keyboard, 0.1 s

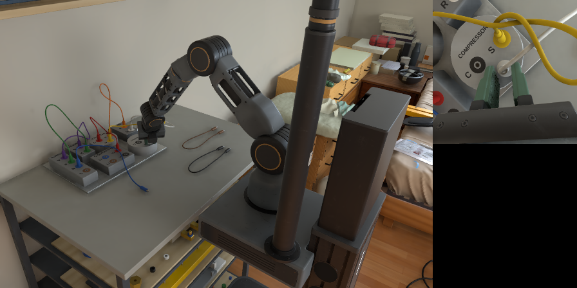R -229 702 1226, -17 82 54, 95 1 30, 20. Base. Camera 772, 2 50 86, 100 -4 0

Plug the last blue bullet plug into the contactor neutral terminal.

> r3 s1 z6
